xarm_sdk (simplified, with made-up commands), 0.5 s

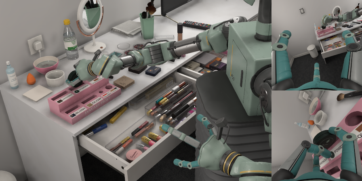R 707 -353 135, 62 -65 -43, -30 32 -90, 65, tips 0 29 103, 41 22 148, -41 21 148. L 344 267 258, 61 -79 -7, -76 -61 22, 142, tips 0 82 147, 71 -41 147, -71 -41 147. Base. Camera 482 1070 953, -2 -83 -55, -100 7 -6
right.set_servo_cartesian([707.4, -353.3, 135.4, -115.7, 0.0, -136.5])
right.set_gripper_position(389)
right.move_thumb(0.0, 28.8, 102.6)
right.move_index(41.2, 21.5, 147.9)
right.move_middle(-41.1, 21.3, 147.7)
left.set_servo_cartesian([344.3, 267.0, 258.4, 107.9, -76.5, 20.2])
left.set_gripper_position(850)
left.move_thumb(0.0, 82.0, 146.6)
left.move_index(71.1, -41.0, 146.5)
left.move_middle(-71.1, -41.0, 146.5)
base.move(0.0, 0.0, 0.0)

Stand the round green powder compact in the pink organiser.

right.set_servo_cartesian([707.2, -353.3, 120.9, -115.8, 0.1, -136.5])
right.set_gripper_position(300)
right.move_thumb(0.0, 28.7, 102.7)
right.move_index(31.2, 19.7, 147.3)
right.move_middle(-31.2, 19.5, 146.6)
left.set_servo_cartesian([344.2, 266.9, 258.4, 108.4, -76.6, 19.8])
base.move(-0.1, 0.1, 0.0)
